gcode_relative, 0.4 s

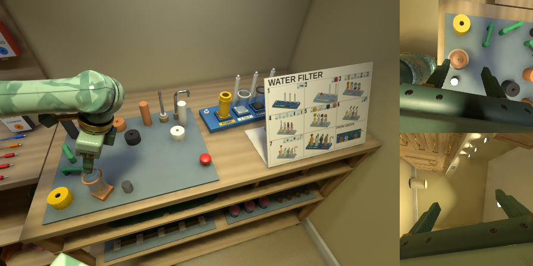R -192 -203 744, -79 54 29, 0 -47 88, 110. L 328 396 1021, -17 37 -91, 90 44 1, 63. Base. Camera 125 27 1425, 67 23 -71, 33 -94 0

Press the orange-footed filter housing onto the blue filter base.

T1 G91 G1 X-0.3 Y0.1 Z-0.1
T2 G91 G1 X-0.6 Y0.1 Z0.1
M100 (base) -26.6 7.5 0.0
